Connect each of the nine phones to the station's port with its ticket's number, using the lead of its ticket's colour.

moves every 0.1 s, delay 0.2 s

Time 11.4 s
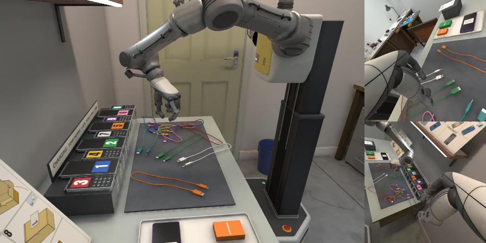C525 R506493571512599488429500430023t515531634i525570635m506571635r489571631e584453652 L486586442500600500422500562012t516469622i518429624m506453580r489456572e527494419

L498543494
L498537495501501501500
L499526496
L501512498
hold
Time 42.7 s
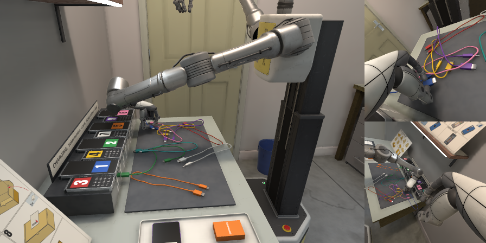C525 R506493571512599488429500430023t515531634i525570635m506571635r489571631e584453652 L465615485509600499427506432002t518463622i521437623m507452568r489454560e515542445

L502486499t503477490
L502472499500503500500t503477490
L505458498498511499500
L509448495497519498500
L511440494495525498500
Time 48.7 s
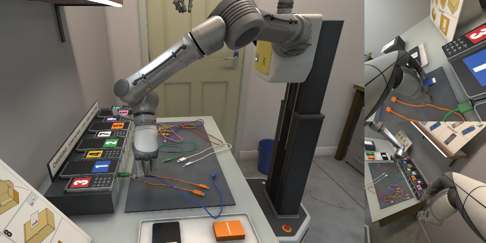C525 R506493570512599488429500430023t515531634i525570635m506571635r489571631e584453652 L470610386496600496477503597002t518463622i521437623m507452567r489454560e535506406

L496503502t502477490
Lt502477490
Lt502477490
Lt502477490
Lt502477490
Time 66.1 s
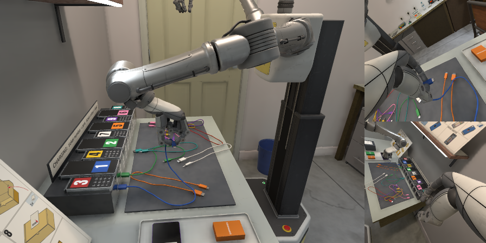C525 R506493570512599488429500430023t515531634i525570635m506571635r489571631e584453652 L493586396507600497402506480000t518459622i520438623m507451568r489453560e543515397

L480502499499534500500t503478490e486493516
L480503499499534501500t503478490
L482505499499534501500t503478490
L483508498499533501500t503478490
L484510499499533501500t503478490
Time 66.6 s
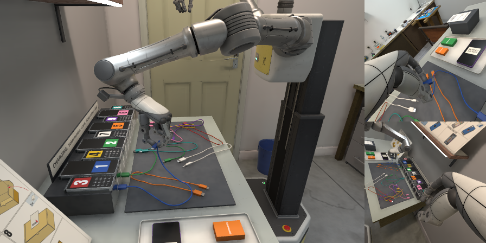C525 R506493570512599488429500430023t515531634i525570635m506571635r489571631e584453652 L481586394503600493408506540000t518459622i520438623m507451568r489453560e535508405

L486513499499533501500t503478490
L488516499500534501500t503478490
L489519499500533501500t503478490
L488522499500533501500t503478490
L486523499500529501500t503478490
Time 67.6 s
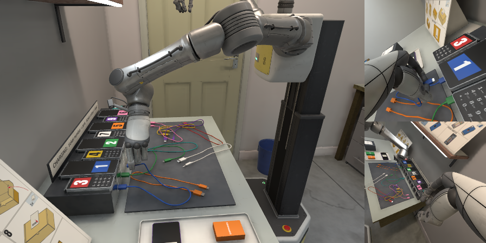C525 R506493570512599488429500430023t515531634i525570635m506571635r489571631e584453652 L464602392495600493484506599000t518459622i520438623m507451568r489453560e535509405

Lt503478490
L501499500t503478490
L498499500500499500500t503478490
L496499500t503478490
L495499500
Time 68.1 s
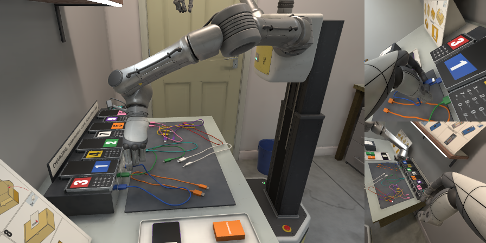C525 R506493570512599488429500430023t515531634i525570635m506571635r489571631e584453653 L463603392494600493484506599000t518459622i520438623m507451568r489453560e535509405

L496499500
L497499501
L497498500
L498498500
L498499500
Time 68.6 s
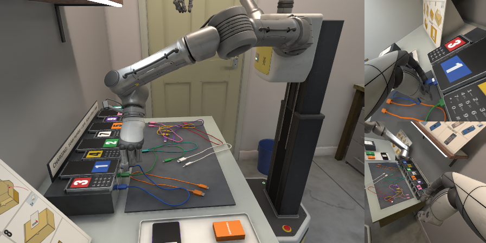C525 R506493570512599488429500430023t515531634i525570635m506571635r489571631e584453653 L460603392494600493483506598000t518459622i520438623m507451568r489453560e533511407

L498499500
L498498500
L497499501
L496499501
L496499501
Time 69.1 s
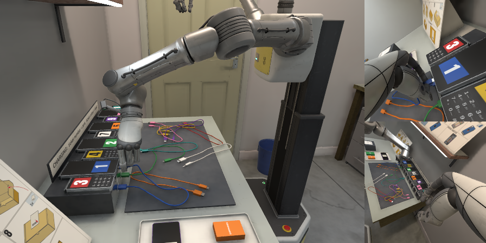C525 R506493570512599488429500430023t515531634i525570635m506571635r489571631e584453652 L459603391494600493483506598000t518459622i520438623m507451568r489453560e532511408

L495499500
hold
L500500500
hold
L500499501
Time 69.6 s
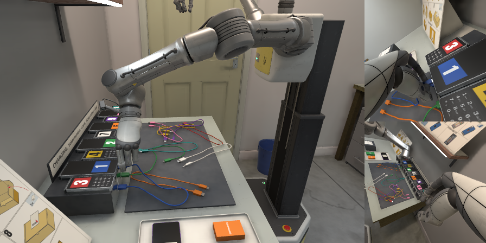C525 R507493570512599488429500430023t515531634i525570635m506571635r489571631e583453652 L458603391494600493483506598000t518459621i520438623m507451568r489453560e531512408

hold
hold
hold
L499499501
L498499501
L497499501
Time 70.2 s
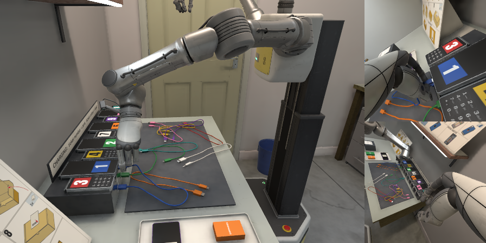C525 R506493570512599488429500430023t515531634i525570635m506571635r489571631e584453652 L458603391494600493483506598000t518459621i520438623m507451568r489453560e532512408

L496499501
L495499501500500500500
L494499500
L493499500
hold
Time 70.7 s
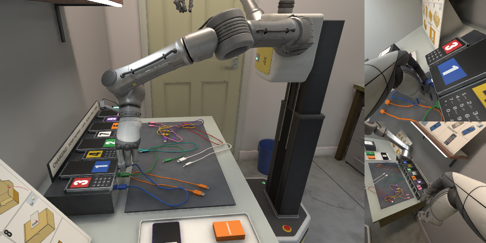C525 R507493570512599488429500430023t515531634i525570635m506571635r489571631e583453652 L458603391495600493483506598000t518459621i520438623m507451568r489453560e531512409

hold
L496499501
hold
Lt503480491i503519489
L498499501t501491497i501509496
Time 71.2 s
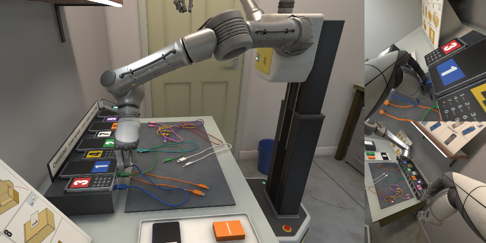C525 R507493570512599488429500430023t515531634i525570635m506571635r489571631e583453652 L457603391495600493483506598000t518459621i520438623m507451568r489453560e531513409

L500499501t500501500i500501500
L501498501i501500500
Li501500500
Lt500500499i500500499
Lt500502500i500499499
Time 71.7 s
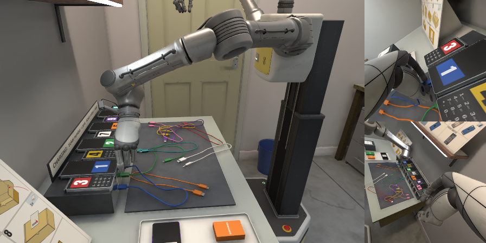C525 R506493570512599488429500430023t515531634i525570635m506571635r489571631e583453652 L457603391494600493483506598002t518461622i520436624m507451568r489453560e531512409

Lt499505500i499497499
L501499501i500496499
L503496501i500498500m500501502r500501502
L507487501i500499500m500501506r500502505
L514477503i499500501m500501506r500501506
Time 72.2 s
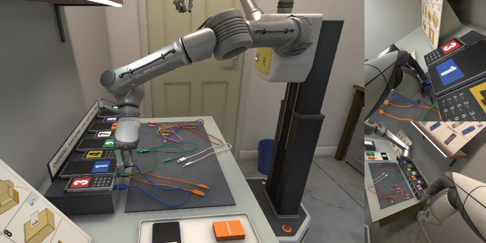C525 R506493570512599488429500430023t515531634i525570635m506571635r489571631e584453653 L457603392494600493483506598008t517466622i519432623m507451568r489453560e531512409

L524474510500499500500t500501501m500500507r500501506
L528477520m500500506r500501505
L522485537500498499500m500500505r500502504
L512493545501498498500m500500503r500501503
L504498531
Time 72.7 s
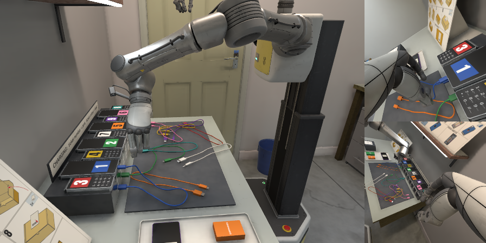C525 R507493570512599488429500430023t515531634i525570635m506571635r489571631e584453653 L467592397494600493482506598009t517467622i518432624m507453578r489456569e537503403

hold
L501500501
hold
hold
L504499524500499499500t500499500
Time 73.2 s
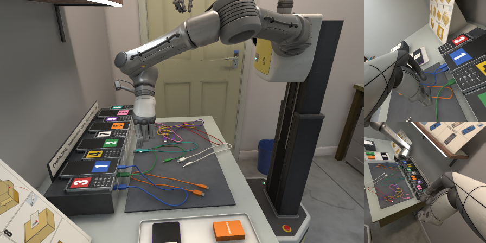C525 R506493570512599488429500430023t515531634i525570635m506571635r489571631e584453652 L468592408495600493481506598009t517467623i518432624m507453579r489456571e535502406

L507499549500498499500
L508499560500498499500t500495498i500505498m500500499r500500499
L508498560500498499500t501498500i500501500m500500501r501500500
L508498559501498499500t500497499i500502499r501500500
L509499558501498499500t500494498i501505498m500500498r500500498
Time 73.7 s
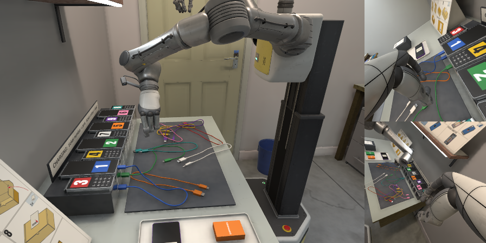C525 R506493571512599488429500430023t515531634i525570635m506571635r489571631e584453652 L471592426497600493479506597005t517464622i518434623m507453579r489456571e530502411

L509500558501498499500t500499500i500500501m499500500r499500500e479504533
L508500557501498498500t500502501
L508499557m500500502
L508500558501498499500e481505541
L509504557501498499500e482501546
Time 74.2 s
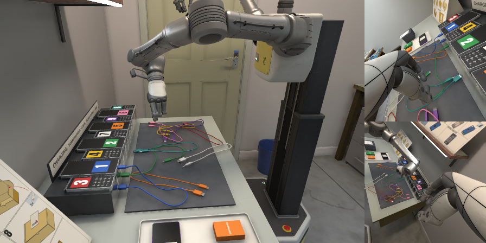C525 R506493571512599488429500430023t515531634i525570635m506571635r489571631e584453652 L474592457499600494475505597003t518463622i519434624m506453580r489456571e520504427

L509511553501498499500t500501500
L506526541501498499500
L505541528501498499500
L503546513
L502541502
